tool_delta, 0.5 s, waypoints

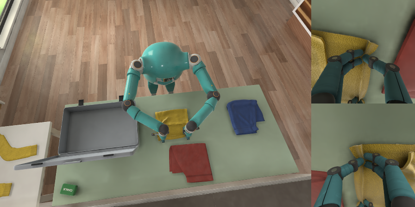R 55 1253 277, 0 100 1, -16 -1 99, 0, tips 0 -7 140, 12 9 143, -12 9 143. L 248 1254 301, 2 100 2, 17 1 -99, 0, tips 0 7 139, 12 -8 143, -12 -8 143. Base. Camera 1269, 0 91 42, 100 0 0

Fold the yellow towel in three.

R500504504501500501500t500512496i500489497m500488497 L501496504500499500500t500488495i500512496m500512496 B500500500
